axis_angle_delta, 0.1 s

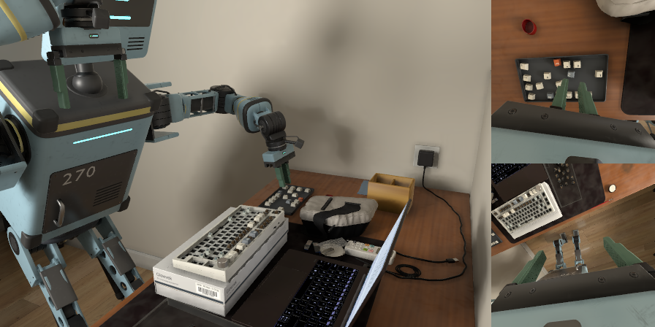R 400 -149 1215, 1 0 -100, 0 -100 0, 110. L 394 520 834, 18 10 -98, -10 -99 -12, 20. Base. Camera 1073 -561 1319, -59 75 -31, 79 61 -2

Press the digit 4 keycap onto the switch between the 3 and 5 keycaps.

right position: 0.0 0.0 0.1; rotation: 0.05 -1.00 -0.06 0.1
left position: -1.2 3.0 -2.3; rotation: -0.16 -0.28 0.95 19.3
base: 0.0 0.0 0.0
